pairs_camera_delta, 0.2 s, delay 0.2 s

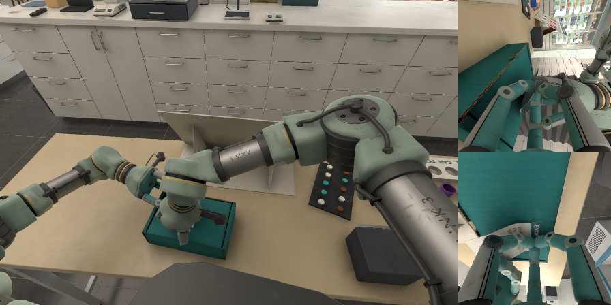R -129 189 572, -22 61 76, -66 48 -58, 0, tips 0 -8 133, 7 3 134, -6 4 134. L -131 121 596, 91 39 -11, 32 -86 -40, 0, tips 0 6 146, 6 -4 147, -6 -2 146. Base. Camera 622, 0 -70 -72

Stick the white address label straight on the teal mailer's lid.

R: position x=+0 y=+6 z=+7 grip=+1 thumb thumb_x=+0 thumb_y=+4 thumb_z=-3 index index_x=-7 index_y=-2 index_z=-5 middle middle_x=+6 middle_y=-4 middle_z=-5 | L: position x=+0 y=+0 z=+0 grip=+15 thumb thumb_x=+0 thumb_y=-15 thumb_z=-9 index index_x=-22 index_y=+14 index_z=-17 middle middle_x=+22 middle_y=+10 middle_z=-16 | base forward=+0 left=+0 turn_left=+0.0
